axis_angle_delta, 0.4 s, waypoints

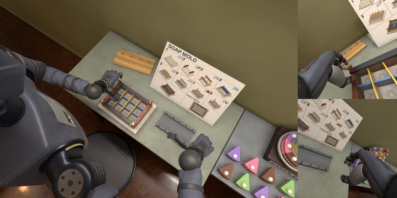R 440 -372 199, -1 0 -100, 100 -1 -1, 36, tips 15 21 125, 24 72 126, 6 72 126, -10 40 66, -21 39 59. L 405 143 90, 25 10 -96, -89 -36 -27, 23, tips 15 -22 124, 15 -76 124, 6 -43 68, -10 -41 62, -22 -41 55. Base. Camera 200 -334 1054, 25 28 -93, 75 -66 1

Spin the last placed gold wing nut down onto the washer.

right position: 0.0 0.0 0.0; thumb: 0.0 0.0 0.0; index: 0.0 0.0 0.0; middle: 0.0 0.0 0.0; ring: 0.0 0.0 0.0; little: 0.0 0.0 -0.1
left position: 0.2 -1.4 0.0; rotation: 0.13 -0.98 0.13 0.3; gripper: 2.2; thumb: 0.0 0.0 0.0; index: 0.0 0.4 0.1; middle: 0.0 0.0 0.4; ring: 0.0 0.1 0.4; little: 0.1 0.1 0.4
base: 0.0 0.0 0.0
